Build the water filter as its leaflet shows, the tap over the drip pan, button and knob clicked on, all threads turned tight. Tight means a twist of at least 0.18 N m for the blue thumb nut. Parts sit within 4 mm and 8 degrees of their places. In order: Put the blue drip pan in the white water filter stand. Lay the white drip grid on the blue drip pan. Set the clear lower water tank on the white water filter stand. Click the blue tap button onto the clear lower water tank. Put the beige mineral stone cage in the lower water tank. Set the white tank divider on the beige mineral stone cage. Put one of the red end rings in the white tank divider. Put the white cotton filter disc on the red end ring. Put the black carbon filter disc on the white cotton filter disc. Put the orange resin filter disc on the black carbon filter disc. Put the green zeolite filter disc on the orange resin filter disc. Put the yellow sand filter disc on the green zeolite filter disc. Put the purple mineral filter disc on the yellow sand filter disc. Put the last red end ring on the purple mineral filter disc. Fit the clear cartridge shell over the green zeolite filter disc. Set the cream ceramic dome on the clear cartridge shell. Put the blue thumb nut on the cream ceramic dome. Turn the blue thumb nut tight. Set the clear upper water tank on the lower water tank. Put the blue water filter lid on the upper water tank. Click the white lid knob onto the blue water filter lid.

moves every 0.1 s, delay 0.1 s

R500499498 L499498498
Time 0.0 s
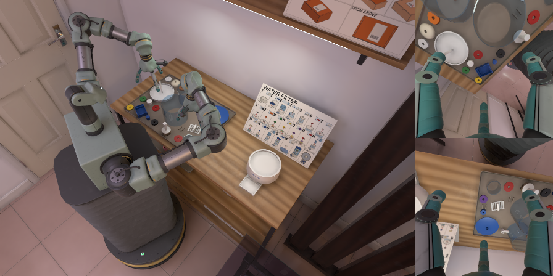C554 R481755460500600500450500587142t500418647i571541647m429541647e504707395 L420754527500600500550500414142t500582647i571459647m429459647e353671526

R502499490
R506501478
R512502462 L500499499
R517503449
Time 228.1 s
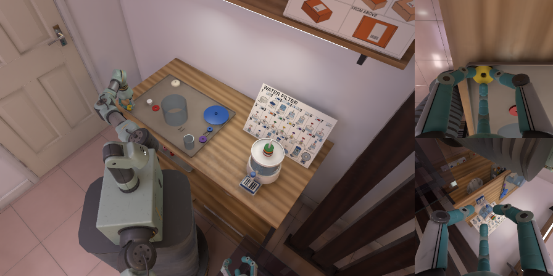C554 R523745292491564576493424564040t500472647i524514647m476514647e476730207 L372813535500600500516500599028t500521647i521488647m482489647e374744466

hold
L501492499
L502477498
L510461494e487482493
L524452486
L539453477
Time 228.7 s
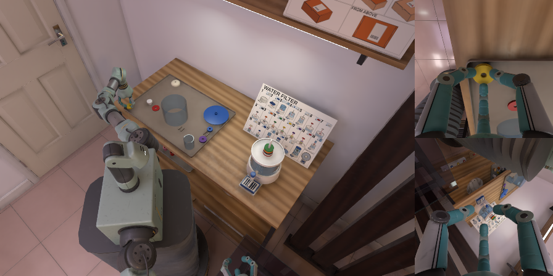C554 R523745293491565576493424564040t500472647i524514647m476514647e476730207 L373807535500600500516500599028t500520647i521487647m482489647e372741465

L549460470
L556466467
L559471465e492495492
L560472465
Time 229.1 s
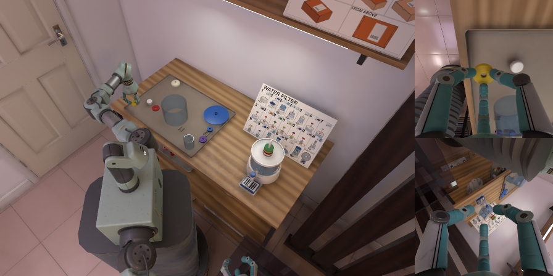C554 R523745292491564576493424564040t500472647i524514647m476514647e476730207 L388794527500600500516500599028t500520647i521487647m482489647e365735460

L559473465
L559472466
L560473466e510494512
L560476465e515498516
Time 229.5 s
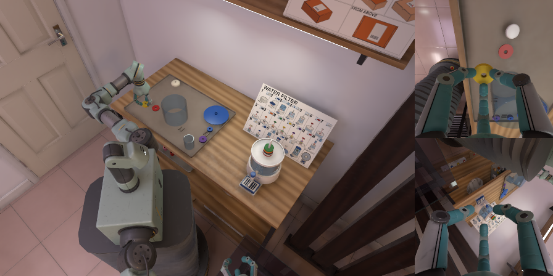C554 R523745292491564576493424564040t500472647i524514647m476514647e476730207 L408785516500600500516500599028t500520647i521487647m482489647e365733460

L562481465e520502520
L562486464e525504523
L563490464e530506526
L563490464
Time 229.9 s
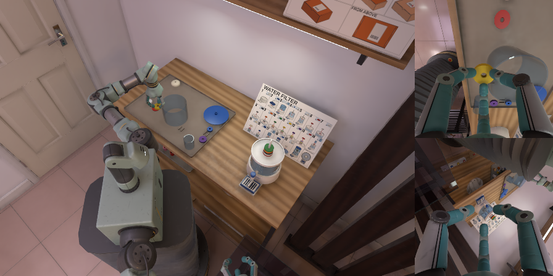C554 R523745292491564576493424564040t500472647i524514647m476514647e476730207 L428778504500600500516500599028t500520647i521487647m482489647e371733467

L562488464e539496530
L562485464
L561483463
L561482464
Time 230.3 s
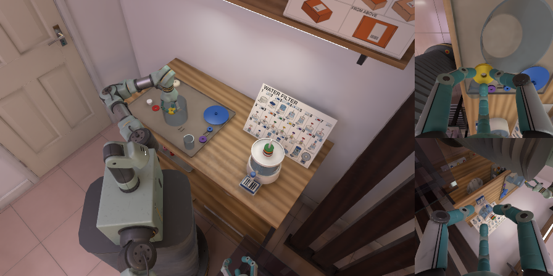C554 R523745292491564576493424564040t500472647i524514647m476514647e476730207 L450774493500600500516500599028t500520647i521487647m482489647e384732476

L561481464
L561481464
L561480464
L561480464
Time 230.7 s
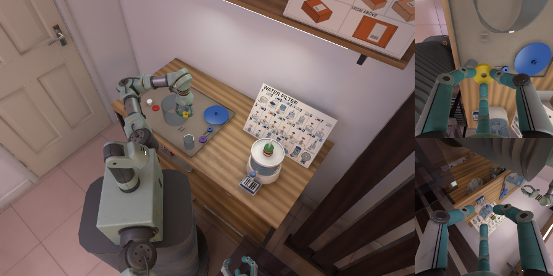C554 R523745292491564576493424564040t500472647i524514647m476514647e476730207 L470769481500600500516500599028t500520647i521487647m482489647e403729486

L561480465500499499500
L561481464
L561481464
L561481464e572474496
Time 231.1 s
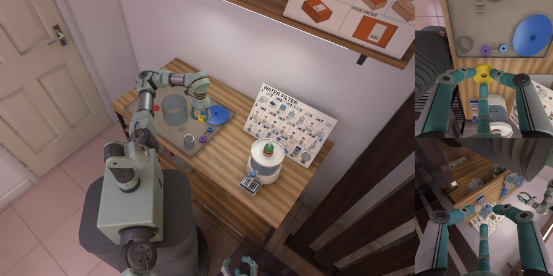C554 R523745292491564576493424564040t500472647i524514647m476514647e476730207 L491763469500600500515500599028t500520647i521487647m482489647e427722492

L561480465
L561480465
L561480465
L561481464
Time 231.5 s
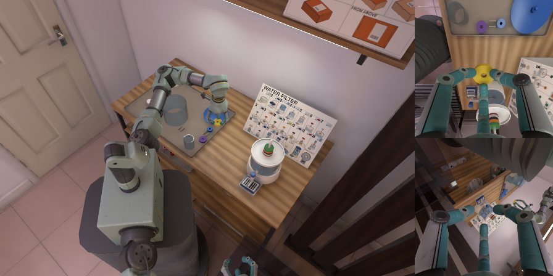C554 R523745292491564576493424564040t500472647i524514647m476514647e476730207 L512756458500600500515500599028t500520647i521487647m482489647e451713489

L560481464
L560480464
L561480464
L561480465
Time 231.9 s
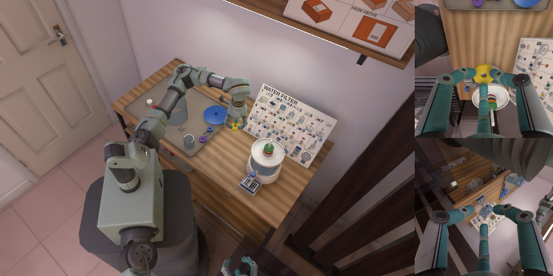C554 R523745292491564576493424564040t500472647i524514647m476514647e476730207 L533751446500600500515500599028t500520647i521487647m482489647e473707481

L561481465
L560481465
L560481465
L553486469
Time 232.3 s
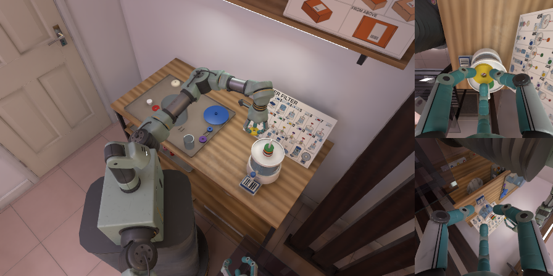C554 R523745292491564576493424564040t500472647i524514647m476514647e476730207 L554745435500600500515500599028t500520647i521487647m482489647e493701466

L541497476
L526504485
L512506493
hold
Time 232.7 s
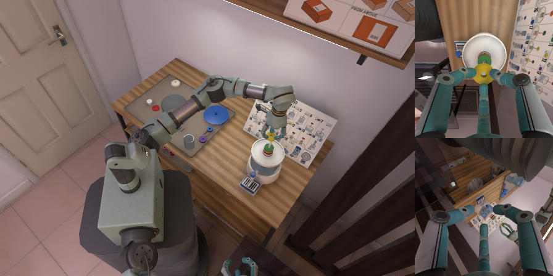C554 R524745292491564576493423564040t500472647i524514647m476514647e476729207 L570742425500600500515500599028t500520647i521487647m482489647e505698451

L499500501
hold
hold
hold
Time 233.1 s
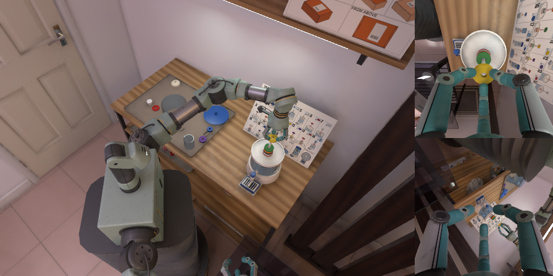C554 R523745292491564576493423564040t500472647i524514647m476514647e476729207 L571743425500600500515500599028t500520647i521487647m482489647e506698450

hold
hold
L498499502
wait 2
L498498501
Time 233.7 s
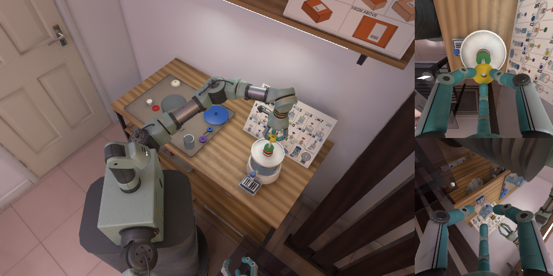C554 R523745292491564576493423564040t500472647i524514647m476514647e476729207 L571743425500600500515500599028t500520647i521487647m482489647e506698451

hold
hold
L497504501499500500500
L497510501499500501500
L497514501
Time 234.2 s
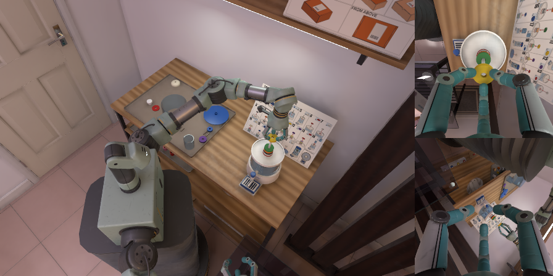C554 R523745292491564576493423564040t500472647i524514647m476514647e476729207 L571744425500600500515500599028t500520647i521487647m482489647e506698451

L498515501
L498519501
L498526501
L498530501
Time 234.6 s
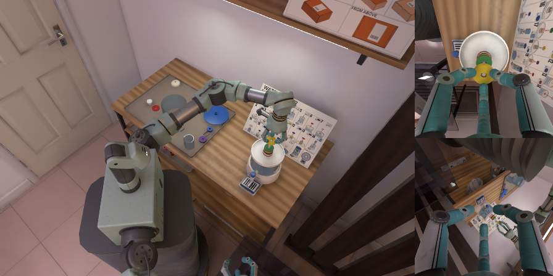C554 R523745292491564576493423564040t500472647i524514647m476514647e476730207 L570750425499600500515501599028t500520647i521487647m482489647e506702452

L499531501
L499524501
L499517501
L498509500
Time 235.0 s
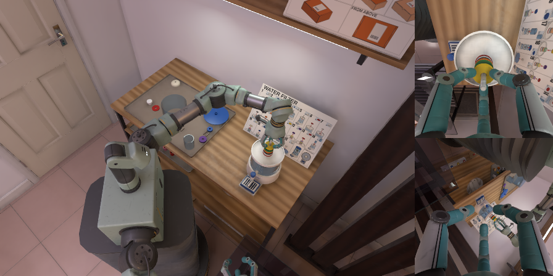C554 R523745292491564576493423564040t500472647i524514647m476514647e476730207 L570759426499600500515501599028t500520647i521487647m482489647e506708454

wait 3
L499499501
hold
Lt500490495i486509493m513508493
Lt500497497i493504496m505503496
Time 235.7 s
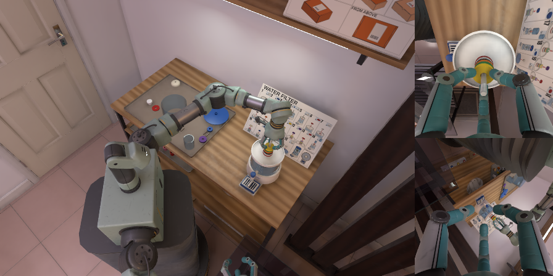C554 R523745292491564576493423564040t500472647i524514647m476514647e476729207 L570761425499600499515501599028t500520647i521487647m482489647e506710454

Lt500506499i501500499m496498499
Lt500508500i504498500m493496500
Lt500509501i505497500m492496501
Lt500505501m495497501
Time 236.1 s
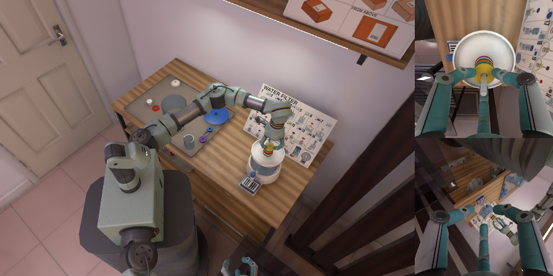C554 R523745292491564576493423564040t500472647i524514647m476514647e476730207 L570761425499600499515501599036t500526646i522487646m478487646e506710454

Li502499500
hold
L498491501t500499500
L498478501
L496463502500502500500
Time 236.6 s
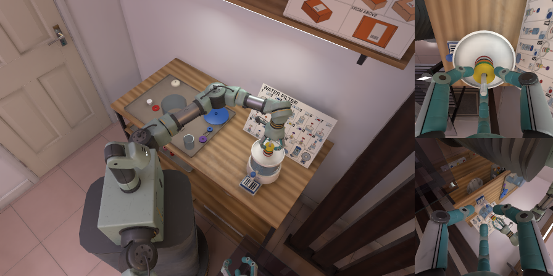C554 R523745292491564576493423564040t500472647i524514647m476514647e476730207 L570761425499600500515501599043t500530647i525485647m475485647e506710454

L491453505500506499500
L483458509500511500500
L475471514500517500500
L470490518500521500500
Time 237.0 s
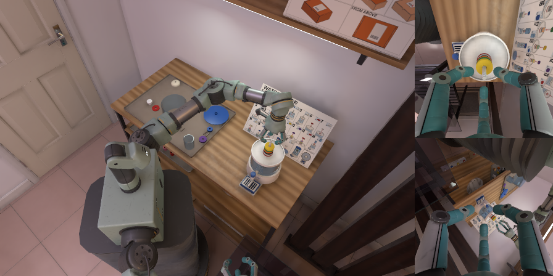C554 R523745292491564576493423564040t500472647i524514647m476514647e476729207 L568748427500600500520500598042t500529647i525485647m475485647e504701454

L467505520500523500500
L467514521500524500500
L466520520500524500500
L466522519500524500500
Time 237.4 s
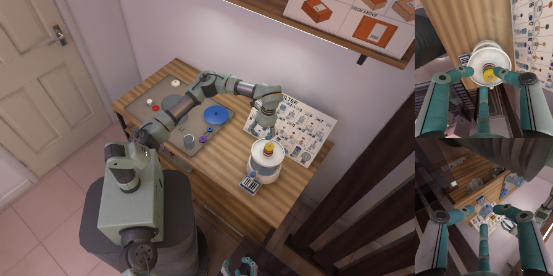C554 R523745292491564576493423564040t500472647i524514647m476514647e476730207 L558747432500600500544500590042t500529647i525485647m475485647e496700463

L466523519500524500500
L466523520500524500500
L465524520500524500500
L463525522500524500500
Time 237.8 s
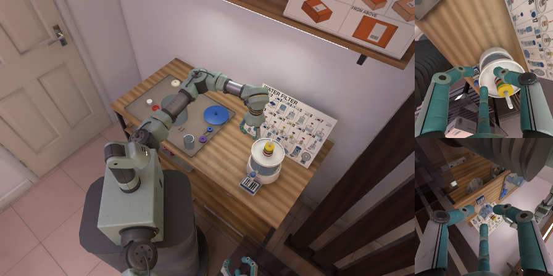C554 R523745292491564576493423564040t500472647i524514647m476514647e476730207 L548755439500600500567500574042t500529647i525485647m475485647e486705473

L460528523500523500500
L456531526500522500500
L452534528500521500500
L450535529500518500500
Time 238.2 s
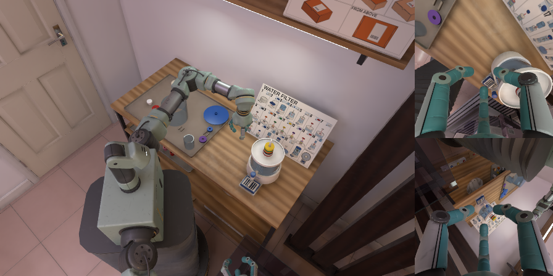C554 R523745292491564576493423564040t500472647i524514647m476514647e476730207 L535764446500600500584500554042t500529647i525485647m475485647e474710481

L449536530500514501500
L449536529500510501500
L449536530
L449536529
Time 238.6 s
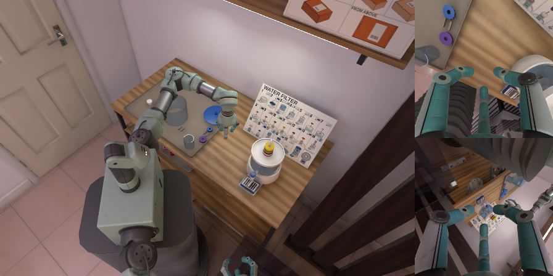C554 R523745292491564576493423564040t500472647i524514647m476514647e476730207 L518777456500600500593500538042t500529647i525485647m475485647e456717489

L448536529
L448536529
L449535529
L456534525
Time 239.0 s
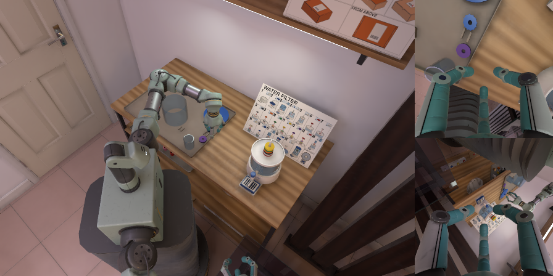C554 R523745292491564576493423564040t500472647i524514647m476514647e476730207 L502789465500600500593500535042t500529647i525485647m475485647e437723492

L468532518
L481526510
hold
hold
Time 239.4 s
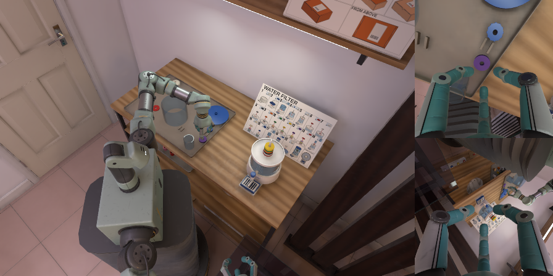C554 R523745292491564576493424564040t500472647i524514647m476514647e476730207 L489800472500600500593501536042t500529647i525485647m475485647e424725491

L499500500
hold
hold
hold
hold
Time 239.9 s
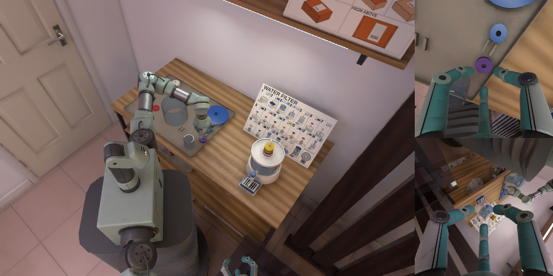C554 R523745292491564576493424564040t500472647i524514647m476514647e476730207 L489802473500600500593500536042t500529647i525485647m475485647e424725491

L500499499
hold
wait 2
L499512500t500504500i503498500m497498500
L498524501500500499500t500506500i505497500m495497500
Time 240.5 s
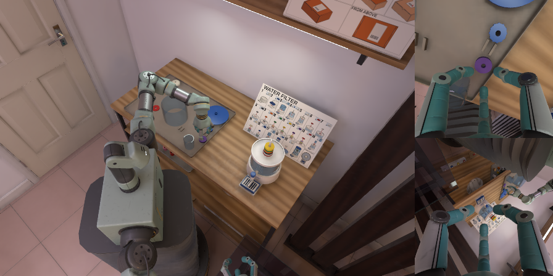C554 R523745292491564576493424564040t500472647i524514647m476514647e476730207 L489802473500600500593500536042t500529647i525485647m475485647e424725491

L498531501
L498528501
L499522500
L499516500
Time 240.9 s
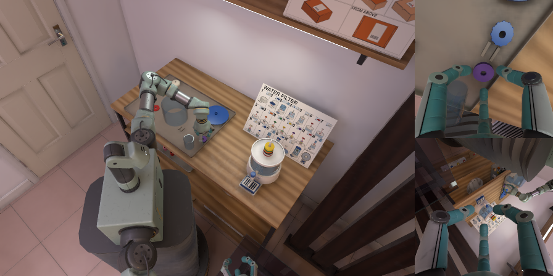C554 R523745292491564576493424564040t500472647i524514647m476514647e476730207 L489812473500600500593500536053t500535647i530483647m470483647e426725491

L499509499
hold
hold
hold
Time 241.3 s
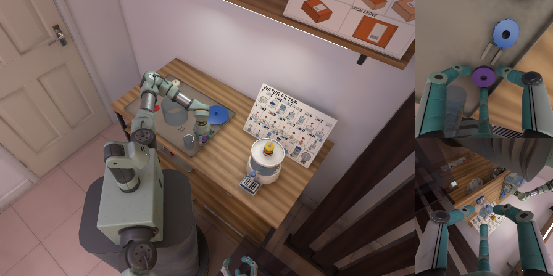C554 R523745292491564576493423564040t500472647i524514647m476514647e476730207 L489815473500600500593500536054t500535647i530483646m470483647e428726491

Lt500496500i497502500m504502500
Lt500495500i496502500
Lt500495500m504502500
Lt500495500i496502500m505503500
Lt500495500i496502500
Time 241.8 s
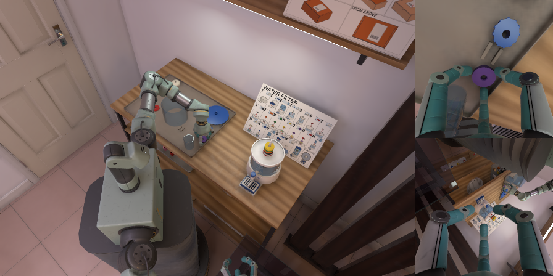C554 R523745292491564576493423564040t500472647i524514647m476514647e476730207 L489815473500600500593500536047t500530647i528484646m472484647e428726492

Lt500495500i496502500m505503500
Lt500499500i499500500m505503500
Lt500501500i501500500m506503500
hold
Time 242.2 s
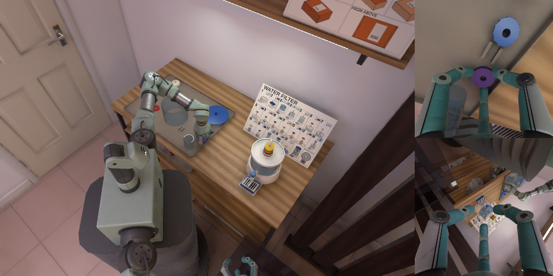C554 R523745292491564576493423564040t500472647i524514647m476514647e476730207 L489815472500600499593500536042t500526647i525485647m473484647e428726491

Lm507504499
hold
Lm507504499
Lt500495498i494503498m507504497
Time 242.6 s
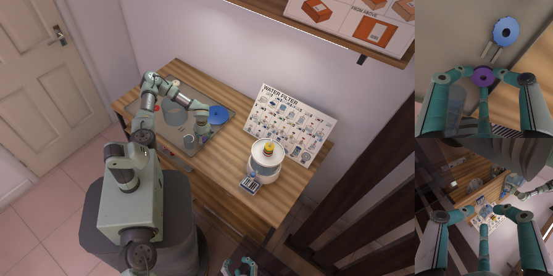C554 R523745292491564576493423564040t500472647i524514647m476514647e476730207 L489815472500600499593500536042t500528647i527485647m475485648e428726491

Lt500491497i489506496m512507495
L500498502t500488495i485509494m516509492
L501484500t500490496i487507495m513508494
L504467498t500490496m513508494
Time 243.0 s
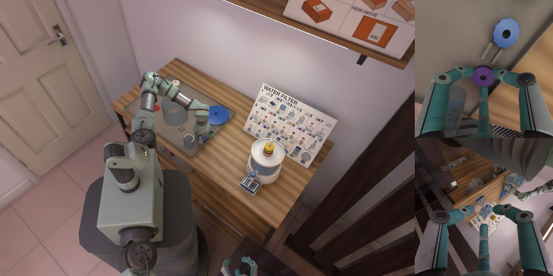C554 R523745292491564576493423564040t500472647i524514647m476514647e476730207 L489815473500600500593500536038t500526646i525486646m478487646e428726491

L514451491i486507495
L525445484
L537447476t500490496i486508494m514508494
L546452471
